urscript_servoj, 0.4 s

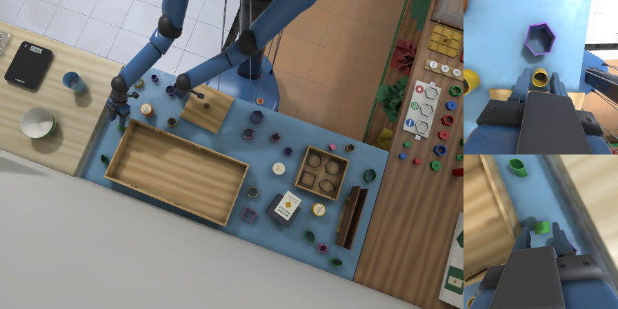R joints 29 21 61 9 -46 -14, 622 -485 74, 57 -19 -80, -32 -95 0, 45. L joints -51 32 41 13 -65 -59, 389 -244 28, -7 -25 -97, -97 26 0, 41. Torso joints 845. Base. Camera 804 140 1371, -14 -4 -99, -29 96 0
servoj([0.5002, 0.3648, 1.0697, 0.1491, -0.8058, -0.2465]) # right
rq_move(134) # right
servoj([-0.8952, 0.5628, 0.7120, 0.2317, -1.1280, -1.0240]) # left
rq_move(144) # left
set_torso([0.845])
set_base([0.000, 0.000, 0.0000])

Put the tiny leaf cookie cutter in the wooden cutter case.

servoj([-0.8967, 0.5601, 0.7192, 0.2310, -1.1320, -1.0213]) # left
rq_move(255) # left
